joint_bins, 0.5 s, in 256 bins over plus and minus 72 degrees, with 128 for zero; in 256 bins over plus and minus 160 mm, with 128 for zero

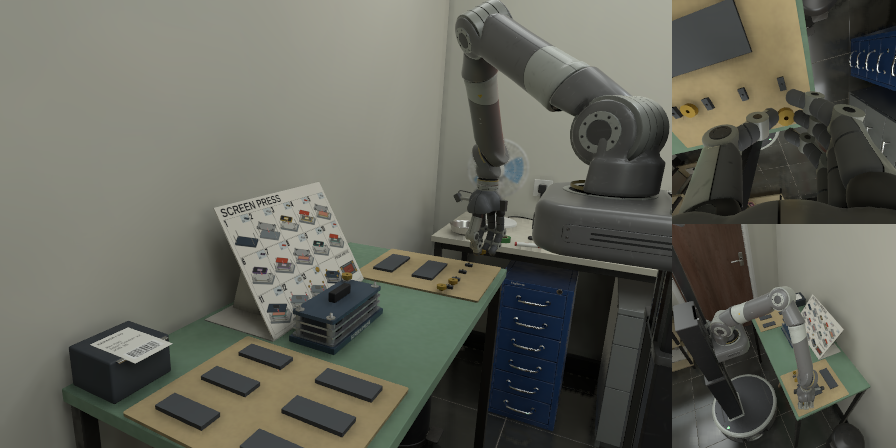R joints 28 54 -36 105 39 44 3, 352 -443 74, 0 0 -100, -33 -95 0, 19, tips 0 -19 175, 30 11 176, 0 23 179, -30 12 176. Torso joints 877. Base. Camera 89 968 481, 46 -85 -24, -88 -48 2

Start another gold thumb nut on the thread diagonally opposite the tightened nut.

113 105 130 148 113 121 110 7 128 123 130 128 131 129 128 130 129 128 131 129 128 128 128 128
